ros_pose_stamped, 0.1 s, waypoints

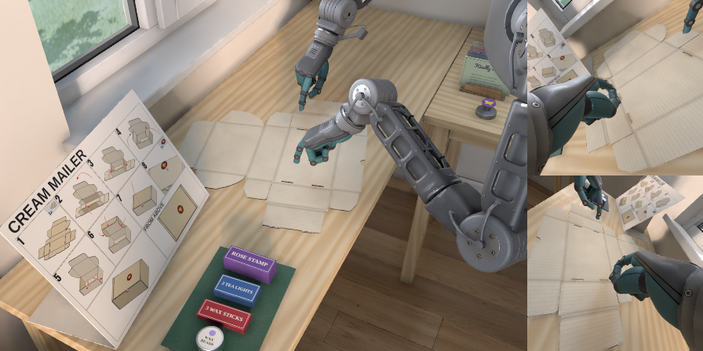R 441 -179 78, -2 0 -100, 56 83 -1, 0, tips 33 78 94, 28 110 122, 5 40 64, -10 37 59. L 385 97 74, -7 0 -100, -100 1 7, 0, tips 33 -78 94, 29 -110 121, 6 -40 64, -10 -38 59. Base. Camera 320 1049 873, 16 -74 -66, -98 -19 -2
right_pose: {position: {x: 0.4407, y: -0.1795, z: 0.0776}, orientation: {x: -0.295, y: -0.956, z: 0.004, w: 0.009}}
right_gripper: {position: 0.0000}
right_thumb: {thumb_x: 0.0333, thumb_y: 0.0776, thumb_z: 0.0944}
right_index: {index_x: 0.0284, index_y: 0.1097, index_z: 0.1218}
right_middle: {middle_x: 0.0054, middle_y: 0.0400, middle_z: 0.0640}
right_ring: {ring_x: -0.0098, ring_y: 0.0374, ring_z: 0.0587}
left_pose: {position: {x: 0.3852, y: 0.0970, z: 0.0738}, orientation: {x: 0.704, y: -0.710, z: -0.027, w: 0.023}}
left_gripper: {position: 0.0000}
left_thumb: {thumb_x: 0.0331, thumb_y: -0.0782, thumb_z: 0.0942}
left_index: {index_x: 0.0289, index_y: -0.1098, index_z: 0.1215}
left_middle: {middle_x: 0.0056, middle_y: -0.0401, middle_z: 0.0641}
left_ring: {ring_x: -0.0099, ring_y: -0.0381, ring_z: 0.0589}
base: {forward: 0.0000, left: 0.0000, turn_left: 0.000}

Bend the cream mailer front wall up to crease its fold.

right_pose: {position: {x: 0.4759, y: -0.1777, z: 0.0857}, orientation: {x: -0.223, y: -0.974, z: 0.040, w: 0.029}}
right_thumb: {thumb_x: 0.0332, thumb_y: 0.0784, thumb_z: 0.0949}
right_index: {index_x: 0.0284, index_y: 0.1098, index_z: 0.1217}
right_middle: {middle_x: 0.0054, middle_y: 0.0400, middle_z: 0.0639}
right_ring: {ring_x: -0.0096, ring_y: 0.0371, ring_z: 0.0591}
left_pose: {position: {x: 0.3365, y: 0.0602, z: 0.0768}, orientation: {x: 0.703, y: -0.710, z: -0.037, w: 0.035}}
left_thumb: {thumb_x: 0.0329, thumb_y: -0.0775, thumb_z: 0.0943}
left_index: {index_x: 0.0289, index_y: -0.1097, index_z: 0.1215}
left_middle: {middle_x: 0.0056, middle_y: -0.0402, middle_z: 0.0643}
left_ring: {ring_x: -0.0099, ring_y: -0.0381, ring_z: 0.0588}
base: {forward: -0.0002, left: 0.0002, turn_left: 0.000}
